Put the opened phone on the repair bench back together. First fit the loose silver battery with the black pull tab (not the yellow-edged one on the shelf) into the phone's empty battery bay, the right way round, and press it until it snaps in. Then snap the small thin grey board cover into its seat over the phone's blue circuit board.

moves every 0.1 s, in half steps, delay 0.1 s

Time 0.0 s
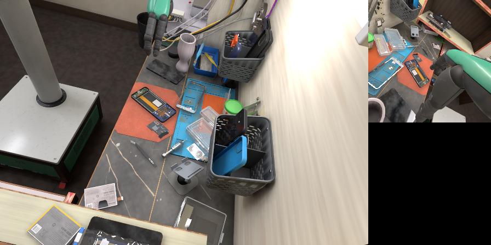C552 R499610420500600500483500401119t521486652i530630654m506630655

hold
R498500493t500506501i500494501m500494500
R494502481t500511501i500489501m500488500
R491504461500494500500t500511501i500487500m500488500
R485504441499488502500t500512500i500489500m500488500
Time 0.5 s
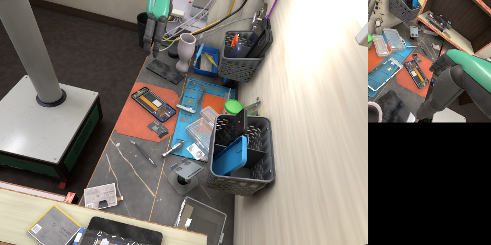C552 R498610417500600500484500401106t521495653i530620655m506622655

R480506425499476504500t500512500i500489500m500488500
R478508413501464504500t500504500i500498500m500498500
R478510407498456506500t500514500i500491500m500495499
R478508407498450506500t500503500i500498500m500497500
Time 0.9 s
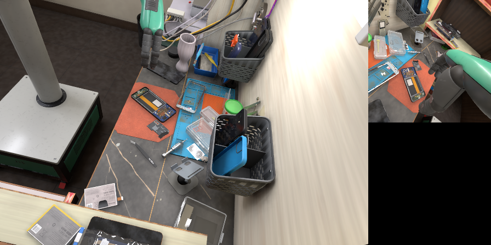C552 R494612400497600500506500400085t522505653i530610655m506612655

R477508411496450505500t500510500i500494500m500495500
R477508411496450505500t500497500i500501500
R477508409496450505500m500499500
R477508409494450504500
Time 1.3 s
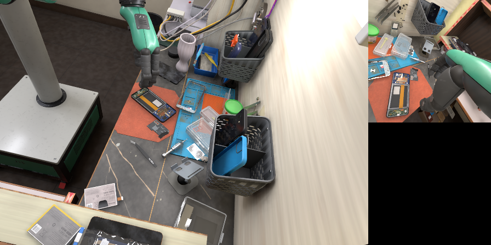C552 R489614377492600495548499412075t521511653i530606655m506607654

R475508410495450502500
R475510410495448502500
R477508409493448502500
R477508411493450502500
